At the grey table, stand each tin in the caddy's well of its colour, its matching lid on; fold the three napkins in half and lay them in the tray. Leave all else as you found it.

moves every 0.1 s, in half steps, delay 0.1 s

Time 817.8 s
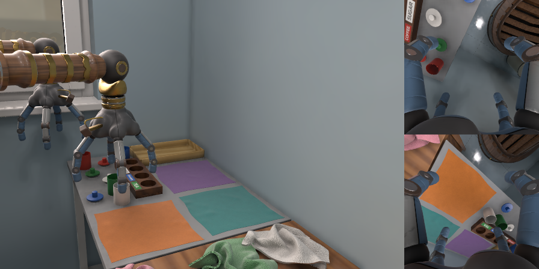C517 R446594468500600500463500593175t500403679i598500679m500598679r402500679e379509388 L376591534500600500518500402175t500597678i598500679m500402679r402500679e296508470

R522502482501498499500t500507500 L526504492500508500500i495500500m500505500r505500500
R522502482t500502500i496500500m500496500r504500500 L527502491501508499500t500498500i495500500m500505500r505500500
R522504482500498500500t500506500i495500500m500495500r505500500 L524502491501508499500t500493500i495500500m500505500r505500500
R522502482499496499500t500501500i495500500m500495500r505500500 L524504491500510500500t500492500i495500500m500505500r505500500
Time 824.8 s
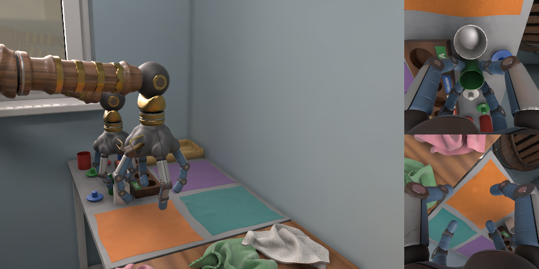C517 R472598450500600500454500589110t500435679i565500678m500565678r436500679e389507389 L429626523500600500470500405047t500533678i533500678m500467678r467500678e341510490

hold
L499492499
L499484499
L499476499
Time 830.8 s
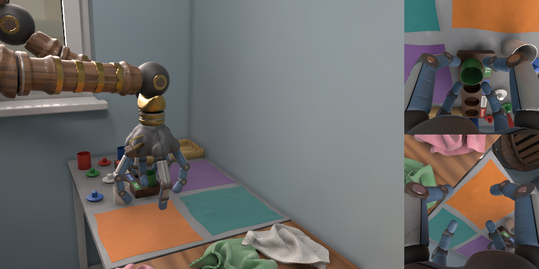C517 R472598450500600500454500589110t500435679i565500678m500565678r436500679e389507389 L457618528500600500470500405071t500545679i546500679m500455679r454500679e367502497

L482472481
L477478472
L474488470500500500500
L474496470
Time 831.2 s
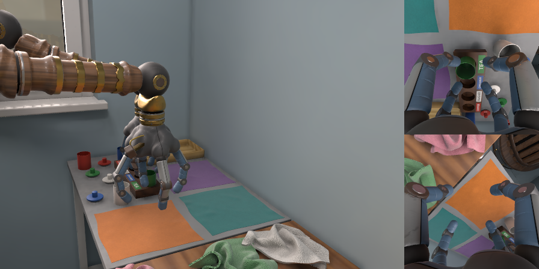C517 R472598450500600500454500589110t500435679i565500678m500565678r436500679e389507389 L454612525500600500470500405071t500545679i546500679m500455679r454500679e360505495

L473500468
L471502467
L470502465
L471502467
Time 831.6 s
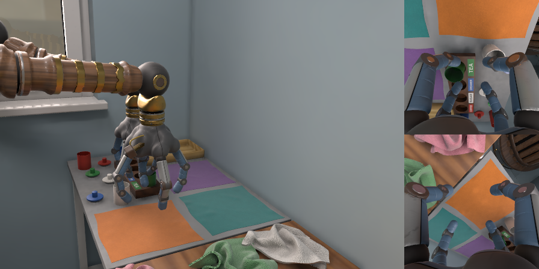C517 R472598450500600500454500589110t500435679i565500678m500565678r436500679e389507389 L447612517500600500470500405071t500545679i546500679m500455679r454500679e350508490

L473502471
L474504472
L477512472
L478524474
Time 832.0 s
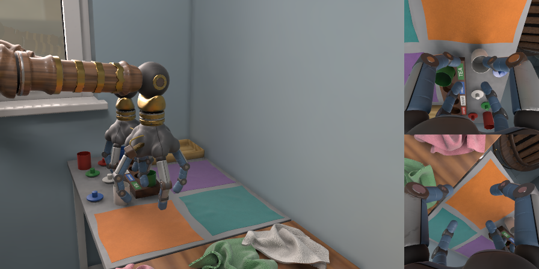C517 R472598450500600500454500589110t500435679i565500678m500565678r436500679e389507389 L441614510500600500470500405071t500545679i546500679m500455679r454500679e344510488

L484528480
L489532488
L493534496
L497530497
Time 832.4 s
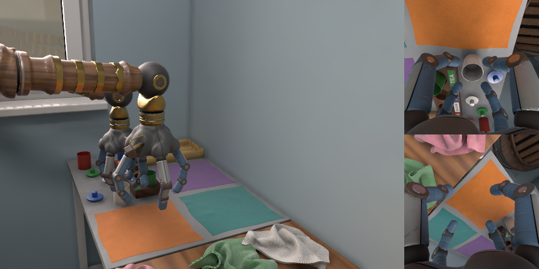C517 R472598450500600500454500589110t500435679i565500678m500565678r436500679e389507389 L438621507500600500470500405071t500545679i546500679m500455679r454500679e344510488

L499522499
L499514499
L497506500
hold
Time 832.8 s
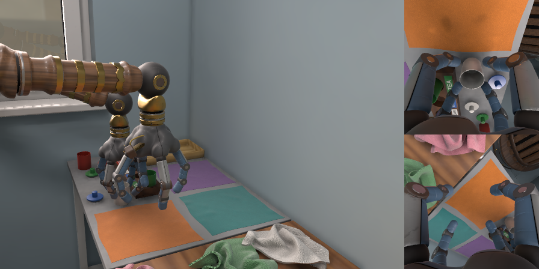C517 R472599450500600500454500589110t500435679i565500678m500565678r436500679e389507389 L438626507500600500470500405071t500545679i546500679m500455679r454500679e346509488

hold
hold
Lt500495500i495500500m500506500r506500500
Lt500489500i489500500m500511500r512500500
Lt500488500i488500500m500512500r512500500
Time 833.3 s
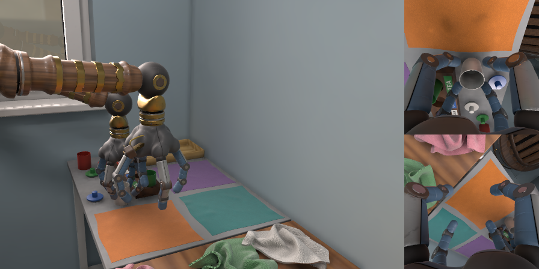C517 R472598450500600500454500589110t500435679i565500678m500565678r436500679e389507389 L438626507500600500470500405065t500542679i543500679m500457679r457500679e346509488

Lt500488500i488500500m500512500r513500500
Lt500499499i497500499m500503499r503500499
Lt500497498i495500498m500506497r506500497
Lt500494496i491500495m500511494r511500494
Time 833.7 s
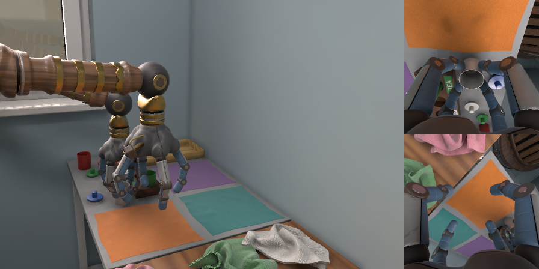C517 R472598450500600500454500589110t500435679i565500678m500565678r436500679e389507389 L438626507500600500470500405049t500534679i534500679m500466679r466500680e346509488

Lt500492497i490500495
L499498499
Li491499496
hold
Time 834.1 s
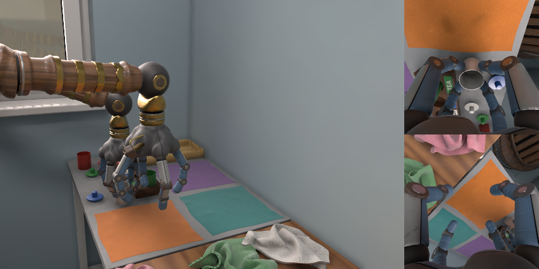C517 R472598450500600500454500589110t500435679i565500678m500565678r436500679e389507389 L438626507500600500470500405046t500533678i533500678m500467678r467501678e346509488

hold
L499486499
L497474500
L497464503
L495458510
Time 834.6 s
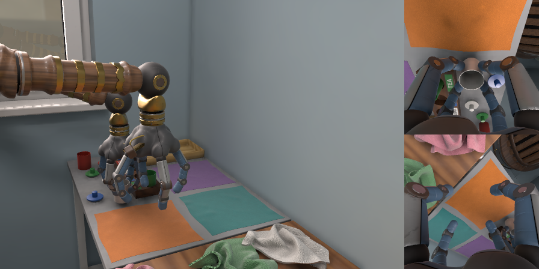C517 R472599450500600500454500589110t500435679i565500678m500565678r436500679e389507389 L438622507500600500470500405046t500533678i533500678m500467678r467501678e343510487

L492458527
L487466542
L488474555
L487480562
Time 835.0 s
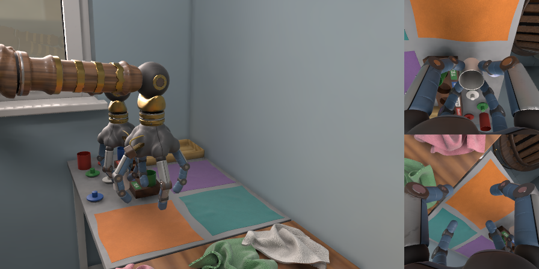C517 R472598450500600500454500589110t500435679i565500678m500565678r436500679e389507389 L436614514500600500470500405046t500533678i533500678m500467678r467501678e340511488

L490490559
L493496556
L495498556
L498498559
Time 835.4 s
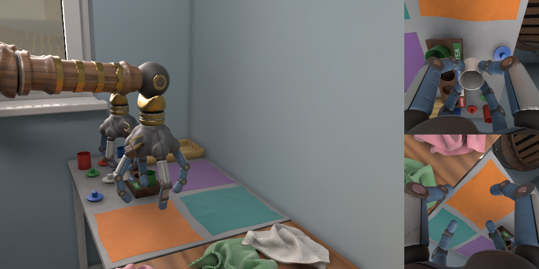C517 R472598450500600500454500589110t500435679i565500678m500565678r436500679e389507389 L435612528500600500470500405046t500533678i533500678m500467678r467501678e343510491

L504498560
L507498560i491501497
L505500558
L508498558
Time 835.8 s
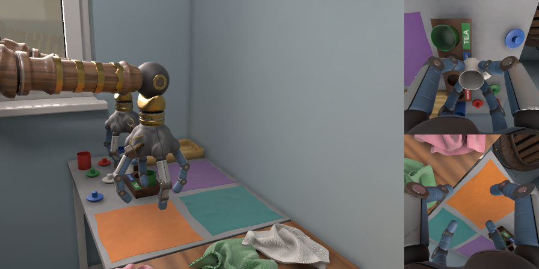C517 R472598450500600500454500589110t500435679i565500678m500565678r436500679e389507389 L436612542500600500470499405046t500533678i533501678m500467678r467501678e349508496

L510498557
L510502554
L511510547
L512514539
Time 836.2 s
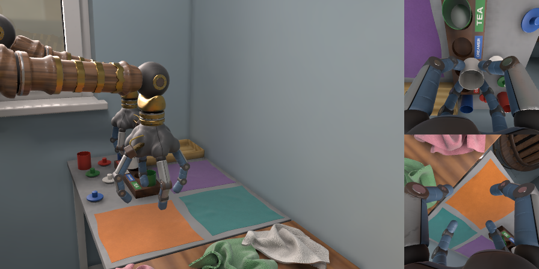C517 R472598450500600500454500589110t500435679i565500678m500565678r436500679e389507389 L438614555500600500470500405046t500533678i533501678m500467678r467501678e357505502

L509514527
L505510517
L501502507
L500498500
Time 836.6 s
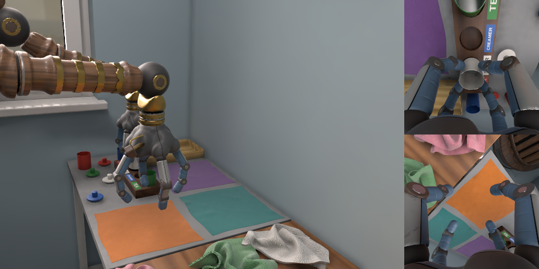C517 R472599450500600500454500589110t500435679i565500678m500565678r436500679e389507389 L440617561500600500470499405046t500533678i533501678m500467678r467501678e362502506

hold
hold
hold
hold
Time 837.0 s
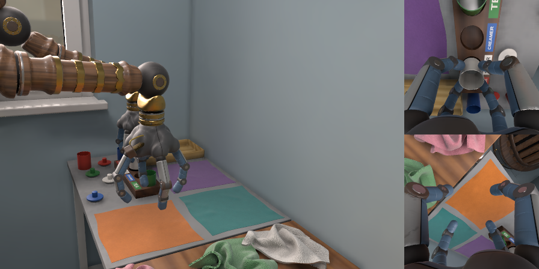C517 R472598450500600500454500589110t500435679i565500678m500565678r436500679e389507389 L440617561500600500470500405046t500533678i533501678m500467678r467501678e362502506

L499500499
L499504499
L499508499t500493497i491500496m499510496
L499512499
L497514497
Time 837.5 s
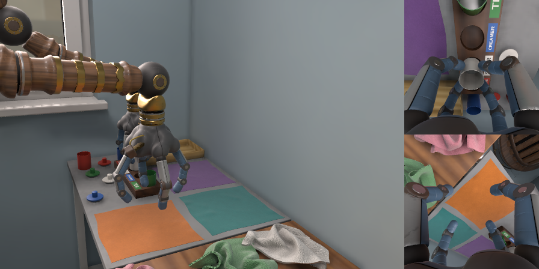C517 R472598450500600500454500589110t500435679i565500678m500565678r436500679e389507389 L440619561500600500470500405046t500533678i533501678m500467678r467501678e364501507

L497516497
L499518499i493499497m500508497r511499495
L503518500
L503516500
